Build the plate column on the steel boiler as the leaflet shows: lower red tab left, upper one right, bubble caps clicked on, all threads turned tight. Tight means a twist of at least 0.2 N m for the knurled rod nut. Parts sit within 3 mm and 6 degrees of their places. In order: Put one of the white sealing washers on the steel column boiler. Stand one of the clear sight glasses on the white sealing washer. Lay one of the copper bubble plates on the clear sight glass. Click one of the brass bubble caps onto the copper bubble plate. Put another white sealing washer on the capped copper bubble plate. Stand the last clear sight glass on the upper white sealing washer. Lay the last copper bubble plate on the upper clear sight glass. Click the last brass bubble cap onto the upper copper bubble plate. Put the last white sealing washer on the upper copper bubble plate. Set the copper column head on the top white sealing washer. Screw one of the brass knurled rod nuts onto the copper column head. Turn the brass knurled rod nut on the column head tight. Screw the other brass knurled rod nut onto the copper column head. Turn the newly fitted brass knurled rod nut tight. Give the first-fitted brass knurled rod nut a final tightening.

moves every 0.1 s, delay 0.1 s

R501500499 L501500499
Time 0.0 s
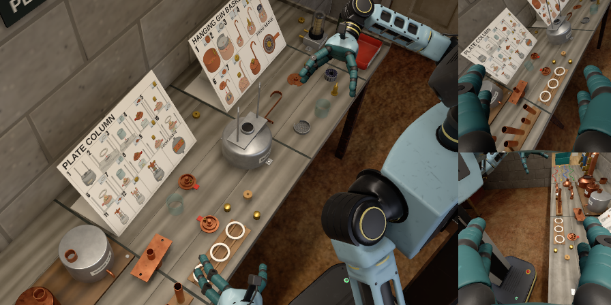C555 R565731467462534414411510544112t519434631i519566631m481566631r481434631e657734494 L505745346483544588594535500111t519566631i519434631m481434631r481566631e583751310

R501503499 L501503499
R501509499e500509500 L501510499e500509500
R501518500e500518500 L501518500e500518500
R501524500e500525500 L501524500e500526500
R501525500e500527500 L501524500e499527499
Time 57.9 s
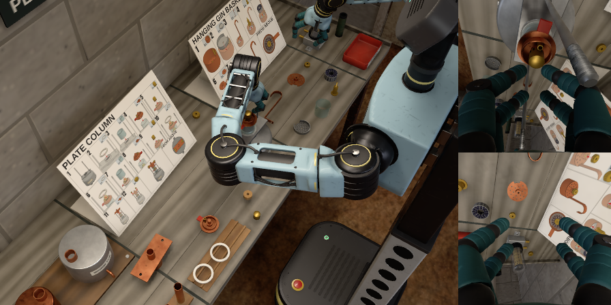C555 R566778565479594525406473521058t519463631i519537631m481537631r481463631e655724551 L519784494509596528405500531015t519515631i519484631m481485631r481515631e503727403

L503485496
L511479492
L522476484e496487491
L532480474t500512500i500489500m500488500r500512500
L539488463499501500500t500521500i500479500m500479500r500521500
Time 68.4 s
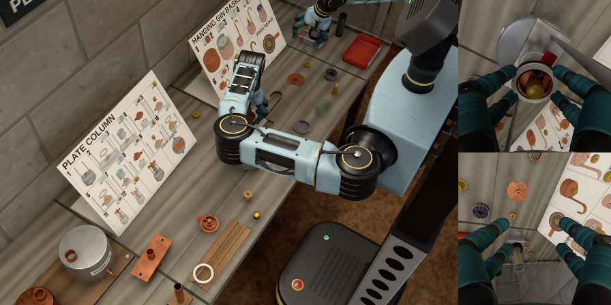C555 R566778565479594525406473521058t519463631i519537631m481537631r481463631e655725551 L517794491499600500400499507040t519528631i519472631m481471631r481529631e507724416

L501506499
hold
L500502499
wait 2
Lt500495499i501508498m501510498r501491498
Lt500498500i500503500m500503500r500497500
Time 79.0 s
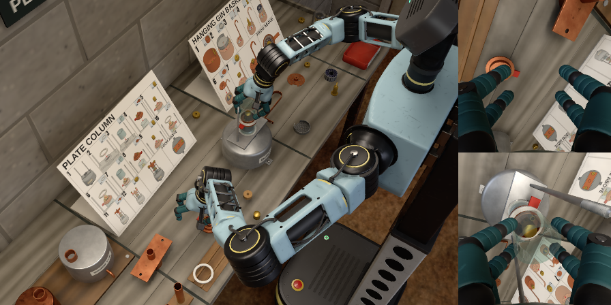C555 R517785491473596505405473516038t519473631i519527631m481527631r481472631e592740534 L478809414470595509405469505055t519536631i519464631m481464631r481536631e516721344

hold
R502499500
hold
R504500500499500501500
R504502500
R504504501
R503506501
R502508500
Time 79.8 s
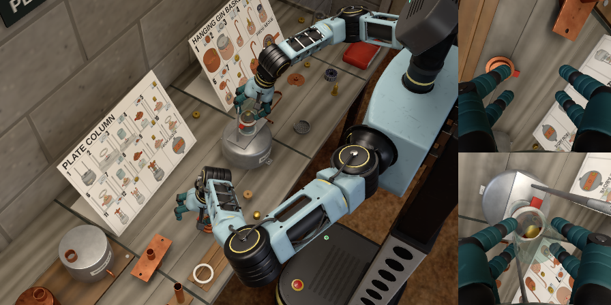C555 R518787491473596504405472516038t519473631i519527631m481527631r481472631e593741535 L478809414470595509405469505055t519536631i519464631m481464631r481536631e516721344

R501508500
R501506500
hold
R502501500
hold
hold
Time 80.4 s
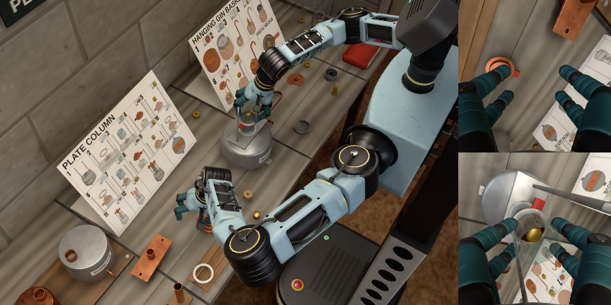C555 R518789491473596504405472516039t519473631i519527631m481527631r481472631e593742535 L478809414470595509405469505055t519536631i519464631m481464631r481536631e516721344

Rt500503500i500494499m500494499r500506499
Rt500499500i500499500m500499500r500499500
Rt500498500i500502500m500502500r500498500
Rt500496500i500504500m500504500r500496500
Rt500493500i500507500m500507500r500493500
Ri500507500m500507500r500493500
Ri500505500m500505500r500495500
Ri500502500m500502500r500498500
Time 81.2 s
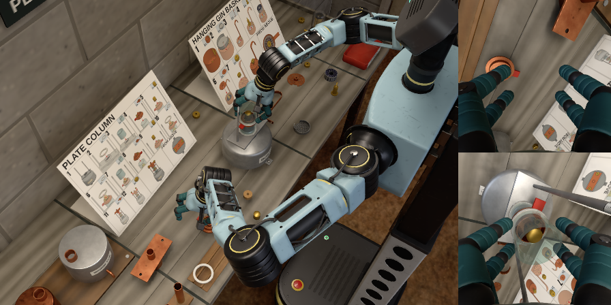C555 R518789491473596504405472516053t519465631i519535631m481535631r481465631e594742535 L478809414470595509405469505055t519536631i519464631m481464631r481536631e516721344

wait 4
R502500501
hold
hold
R502499501
hold
hold
R501490500 L505504502501495498500
R501479500 L508509504502489495500
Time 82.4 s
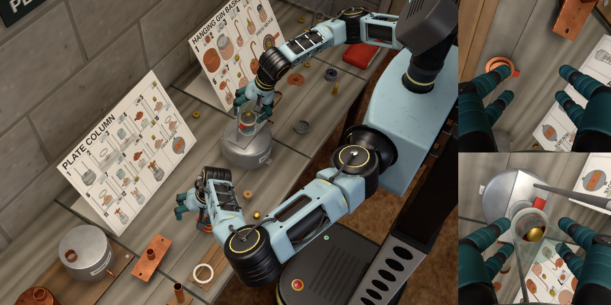C555 R518789491473596504405472516055t519464631i519536631m481536631r481464631e594742535 L478809414470595509405469505055t519536631i519464631m481464631r481536631e516721345

R501463500 L512515507503480491500
R502451501 L513519508503473487500
R502443501 L515522510503466484500
R502440501t500506500i500494500m500494500r500506500 L516523510502462482500
R505445505501500500500t500512500i500488500m500488500r500512500 L517522510501462483500
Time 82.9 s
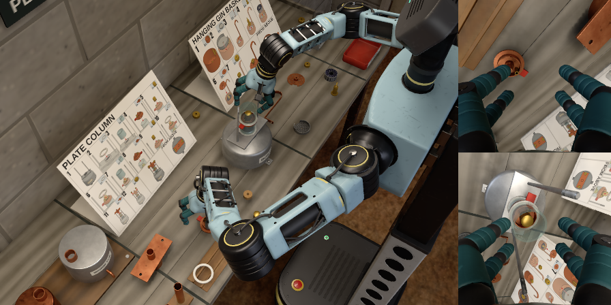C555 R518773491472596504405472516055t519464631i519536631m481536631r481464631e591735536 L482816416482598505405484473055t519536631i519464631m481464631r481536631e512725351

R509453511t500512500i500488500m500488500r500512500 L516521509500466485500
R516468522t500512500i500488500m500488500r500512500 L514518508499473489500
R524482534502500501500t500502500i500496499m500496499r500504499 L512514507498480492500
R533494548503500502500t500505499i500491498m500491498r500509498
R540502559503501503500t500501500i500498500m500498500r500502500 L505503503
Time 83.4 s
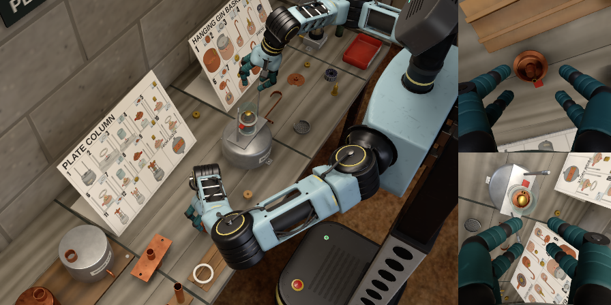C555 R522758498471596505406471516027t519478631i519522631m481522631r481478631e597731542 L488824419499600501422499438056t519536631i519464631m481464631r481536631e509729357

R545507566504501502500t500504499i500494499m500494499r500506499
R548512569505501501500t500500501i500500501m500500501r500500501e572495527 L502500500500499500500
R549516570507501499500t500503500i500494499m500495499r500505499
R549520570507501497500t500500501i500499500m500499500r500501500
R548524569507501495500i500502501m500501501r500499501
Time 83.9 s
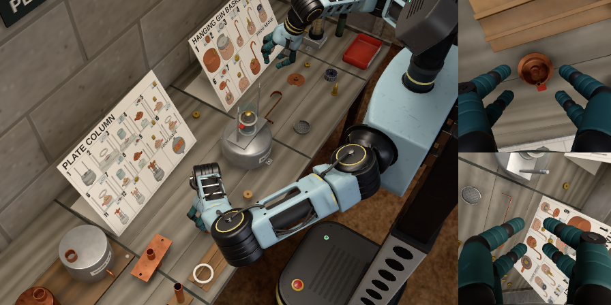C555 R539762525469594512407467515018t519482631i519516630m481517630r481483630e625730553 L489825420500600500424500435056t519536631i519464631m481464631r481536631e509729358

R547526569507502494500m500503501r500497501
R545528567507502494500i500503501
R544529565507502494500
R540526558506501496500
R535523550505501497500
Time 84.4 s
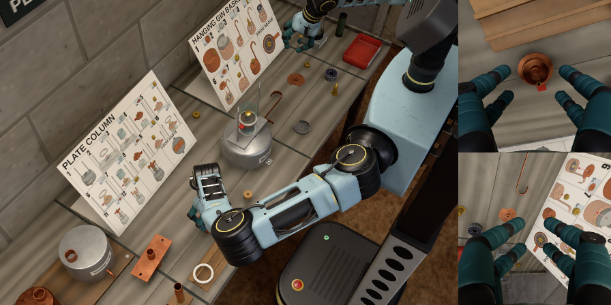C555 R557773552476595520405473514021t519481631i519519631m481519631r481481631e647725553 L489825420500600500424500435056t519536631i519464631m481464631r481536631e509729358

R527517538504501498500
R520512527
R512507516
hold
R503501502501500500500
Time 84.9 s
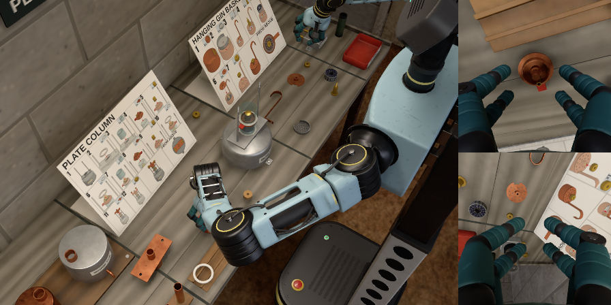C555 R566779565478595524404474514021t519481631i519519631m481519631r481481631e654723551 L489825420500600500424500435056t519536631i519464631m481464631r481536631e509729358

hold
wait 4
R500499499
hold
hold
hold
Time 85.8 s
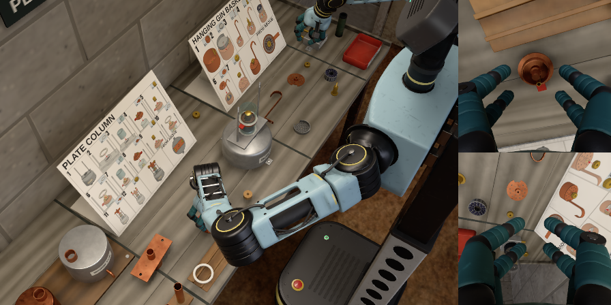C555 R566779566478594525404474513021t519481631i519519631m481519631r481481631e654723551 L489825420500600500424500435056t519536631i519464631m481464631r481536631e509729358

L500506499500501500500
L500514499500502500500
L500522499500503500500
L500525499501503500500e497508511
L500523499501503500500
L501519499
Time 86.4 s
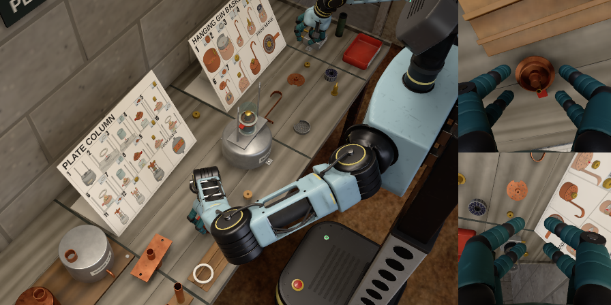C555 R566779566478594525404474513021t519481631i519519631m481519631r481481631e654723551 L489832420500600500422500437056t519536631i519464631m481464631r481536631e508732361

L501512499
hold
hold
hold
hold
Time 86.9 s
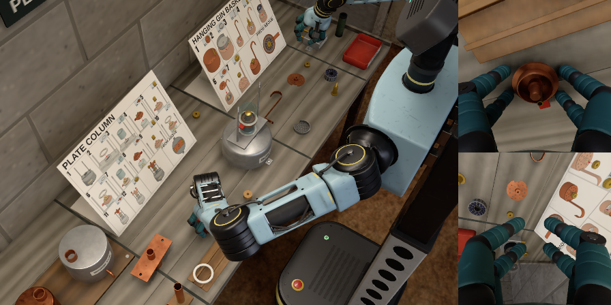C555 R566779566478594525404474513021t519481631i519519631m481519631r481481631e654723551 L489836420500600501421501438056t519536631i519464631m481464631r481536631e508733362

Lt500488500i500512500m500512500r500488500
hold
L501500499t500489500i500511500m500511500r500489500
Lt500499499i500504499m500504499r500496499
Lt500494498i500512497m500512497r500489497
Lt500489496i500519494m500519494r500481494
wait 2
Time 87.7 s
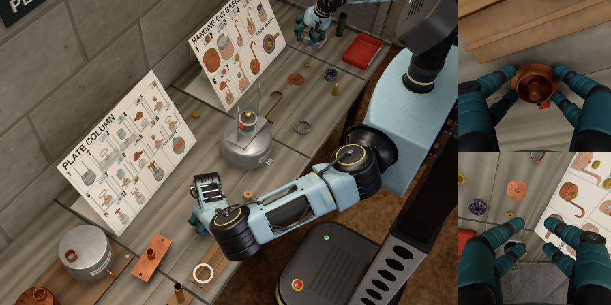C555 R566779566478594525404474513021t519481631i519519631m481519631r481481631e654723551 L489836420500600501421500438041t519529630i519471631m481472631r481529631e508733362

Lt499490498r500482495
L500498499
L500490499
L501480500
L503465504500505501500
L505452510501510503500
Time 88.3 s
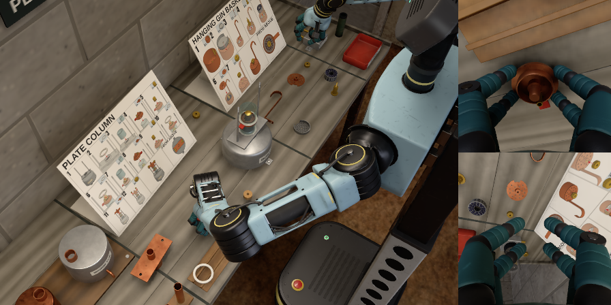C555 R566779566478594525404474513021t519481631i519519631m481519631r481481631e654723551 L489832420500600501421501438041t519529630i519472631m481472631r481529631e508731360

R501500499 L509440519503517507500
L514433528505523512500
L518430535507529517500
R501499499 L520429539507533520500
L520428541506536518500e496480503
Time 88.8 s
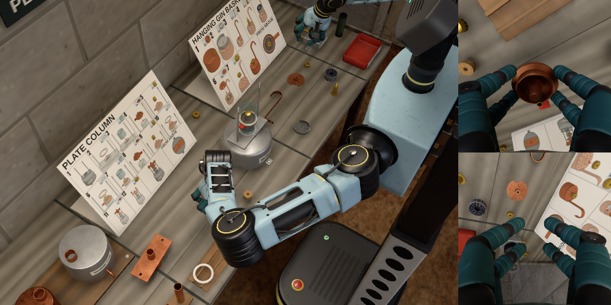C555 R566779565478594525404474513021t519481631i519519631m481519631r481481631e654723551 L493809429487599508408491462041t519529630i519472631m481472631r481529631e509724355

L519428542502538514500
L519429543499539510500
L520430545497540507500
L522434549496540506500
L524439553495540505500
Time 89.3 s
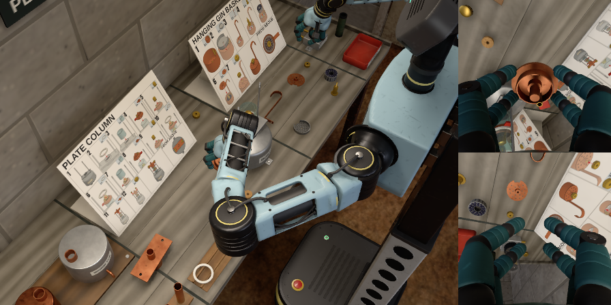C555 R566779565478594525404474513021t519481631i519519631m481519631r481481631e654723551 L499781447478596519404476511041t519529630i519472631m481472631r481529631e505716362

L526448560491539500500
L527456566486537494500
L529467571483535490500
L531476572482532489500e506485600
L530487565486527491500e514490589
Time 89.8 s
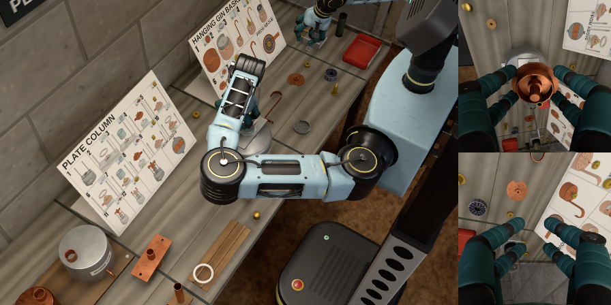C555 R566779565478594525404474513021t519481631i519519631m481519631r481481631e654723551 L509763472491599511422486561041t519529630i519472631m481472631r481529631e500708394

L526497554490521494500
L519513538495515497500
L512527523498510499500
L506540511500506500500
L501545504501503500500
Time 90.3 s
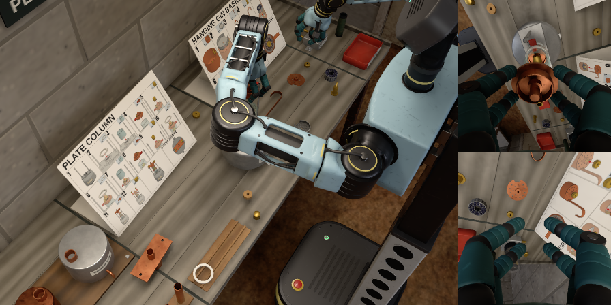C555 R566779566478594525404474514021t519481631i519519631m481519631r481481631e654723551 L518766490500600499439501580041t519529630i519472631m481472631r481529631e506710415

L500541500
L499532499
L500520498
hold
hold
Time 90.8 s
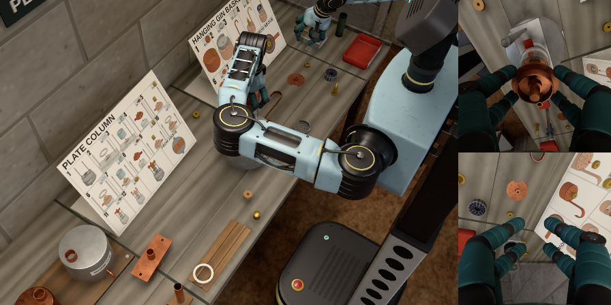C555 R566779566478594525404474514021t519481631i519519631m481519631r481481631e655723551 L518779491500600500441500581041t519529630i519472631m481472631r481529631e506716415

hold
hold
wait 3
L500499497
hold
hold
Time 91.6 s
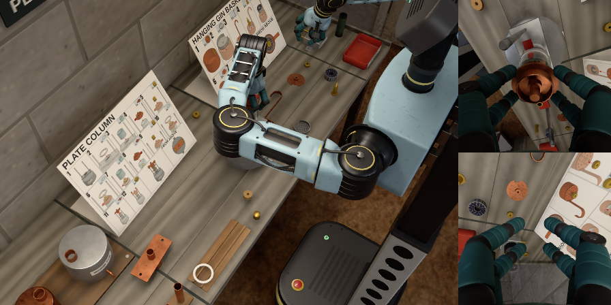C555 R566779566478594525404474513021t519481631i519519631m481519631r481481631e655723551 L518780491500600500441500581041t519529630i519472631m481472631r481529631e506716415

hold
hold
L500500498500501500500
hold
L499502498
L500503499
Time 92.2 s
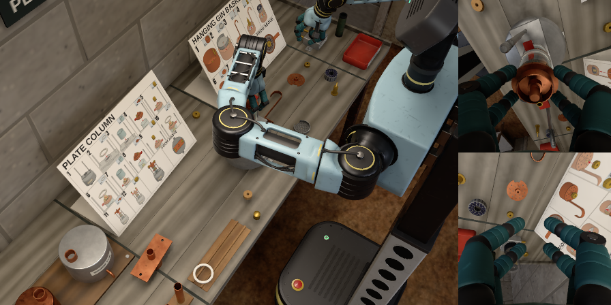C555 R566779566478594525404474513021t519481631i519519631m481519631r481481631e655723551 L517780491500600500441500581041t519529630i519472631m481472631r481529631e506717415

L500505499
L501506499e501499502
L500506498
L500505498
L500504498
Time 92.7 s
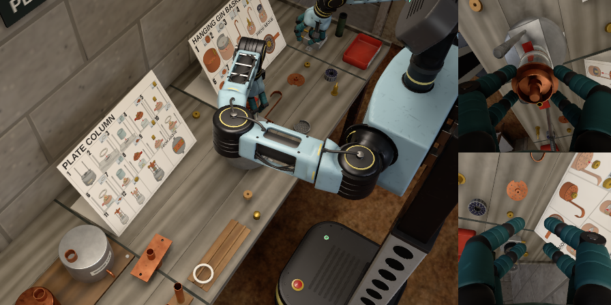C555 R566779566478594525404474513021t519481631i519519631m481519631r481481631e655723551 L517782491500600500441500581041t519529630i519472631m481472631r481529631e506717415

L500503498
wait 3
L501501499t500495499i500509498m500509498r500491498
Lt500499500i500499500m500499500r500499500
Lt500502500i500498500m500498500r500502500
L500500498t500504500i500496500m500496500r500504500
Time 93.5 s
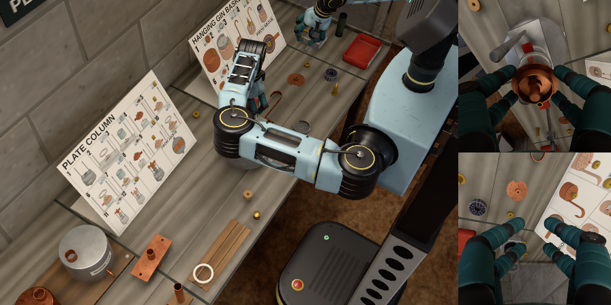C555 R566779566478594525404474513021t519481631i519519631m481519631r481481631e654723551 L517783491500600500441500581044t519530630i519470631m481470631r481530631e506717415

Lt500504500i500497500m500497500r500504500
Lt500503500m500497500
Li500498500m500497500r500502500
Li500498500r500502500
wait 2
L501489499t500501500
L501478499t500501501
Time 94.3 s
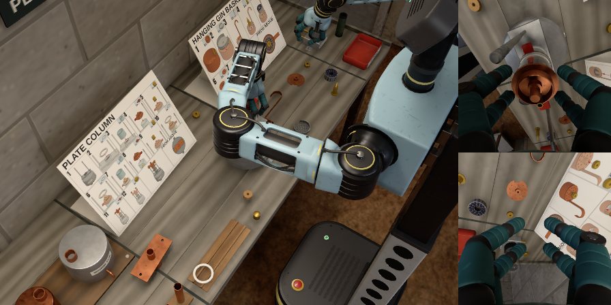C555 R566779566478594525404474513021t519481631i519519631m481519631r481481631e654723551 L517783490500600500441500581052t519534630i519466631m481466631r481535631e506717415

L501462499
L501451498t500494500i500506500m500506500r500494500
L500447494501498501500t500499500i500502500m500502500r500498500
L501451488501494501500t500494499i500509499m500509499r500491499
L502465474504489502500t500495500i500504500m500505500r500495500e491483472
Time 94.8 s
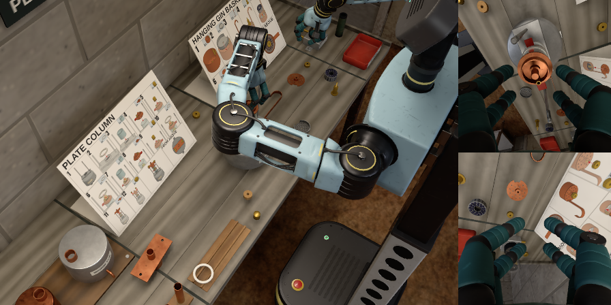C555 R566779566478594525404474513021t519481631i519519631m481519631r481481631e654723551 L517768490500600501441499580047t519532631i519469631m481468631r481532631e505710413

L502480460507483504500i500504500e487488455
L503495444513476506500t500496501i500503501m500504501r500496501e485495434
L504506433516469506500t500496501i500504501r500496501e488502420
L506518428512463502500t500497499i500505499m500505499r500494499e494509423
L506529429505459496500t500491497i500514496m500514496r500486496e500514434
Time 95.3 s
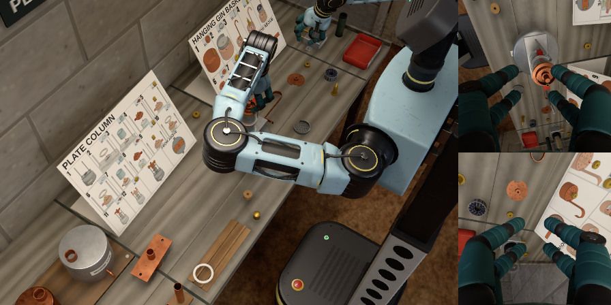C555 R566779566478594525404474513021t519481631i519519631m481519631r481481631e654723551 L518762473490599514421484559034t519525631i519475631m481475631r481525631e500708388

L506540436497457490500t500499500i500501500m500501500r500499500e503518450
L504548445491455487500
L503557452490454488500r500506502
L503564458492453491500
L503569462499452496500
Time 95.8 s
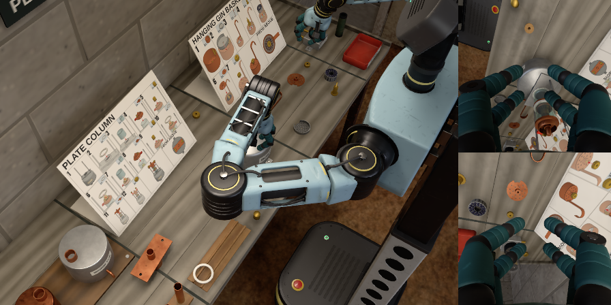C555 R566779566478594525404474513021t519481631i519519631m481519631r481481631e654723551 L519779450496600505400496504029t519523631i519478631m481478631r481522631e502716373

L504571465505453501500
L504573466512455507500
L505572468516458510500
L505567470516464509500
L505559474514471506500e515523478
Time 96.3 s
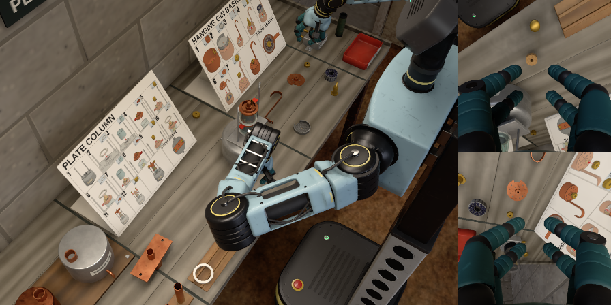C555 R566779565478594525404474513021t519481631i519519631m481519631r481481631e654723551 L520808437487599511417495444030t519523631i519477631m481477631r481523631e507729361

L504546479511480504500e512517486
L503534484507487502500
L503520490504492501500
hold
hold
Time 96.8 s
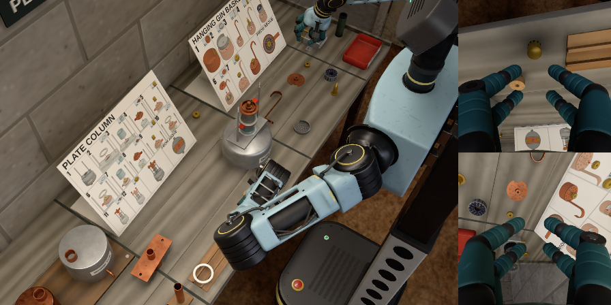C555 R566779565478594525404474513021t519481631i519519631m481519631r481481631e654723551 L521824430479596518433500425030t519523631i519477631m481477631r481523631e511734357

hold
L500500499
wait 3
L501500500
hold
hold
